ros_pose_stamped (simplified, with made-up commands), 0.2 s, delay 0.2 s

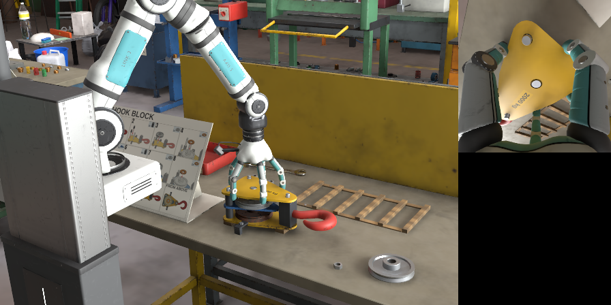R 434 -210 104, 0 0 -100, 95 -31 0, 135, tips 0 -76 149, 76 -25 147, 42 61 149, -41 65 149, -72 -29 148. Base. Camera -907 -1144 833, 74 57 -35, 59 -80 -4
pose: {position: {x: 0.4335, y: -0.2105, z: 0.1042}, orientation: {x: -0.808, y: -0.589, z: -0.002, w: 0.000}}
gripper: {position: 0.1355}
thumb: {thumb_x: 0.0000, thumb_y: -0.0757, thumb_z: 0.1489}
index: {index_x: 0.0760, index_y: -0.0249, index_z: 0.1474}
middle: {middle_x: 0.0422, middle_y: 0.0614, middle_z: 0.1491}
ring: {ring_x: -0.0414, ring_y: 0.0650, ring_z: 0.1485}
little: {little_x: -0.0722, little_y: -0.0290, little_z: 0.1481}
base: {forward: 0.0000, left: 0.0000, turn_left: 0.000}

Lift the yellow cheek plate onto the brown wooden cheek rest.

pose: {position: {x: 0.4340, y: -0.2113, z: 0.1285}, orientation: {x: -0.809, y: -0.588, z: -0.002, w: -0.002}}
gripper: {position: 0.1203}
thumb: {thumb_x: 0.0000, thumb_y: -0.0523, thumb_z: 0.1502}
index: {index_x: 0.0320, index_y: -0.0108, index_z: 0.1474}
middle: {middle_x: 0.0293, middle_y: 0.0243, middle_z: 0.1481}
ring: {ring_x: -0.0314, ring_y: 0.0240, ring_z: 0.1475}
little: {little_x: -0.0393, little_y: -0.0008, little_z: 0.1472}
base: {forward: 0.0000, left: -0.0001, turn_left: 0.000}
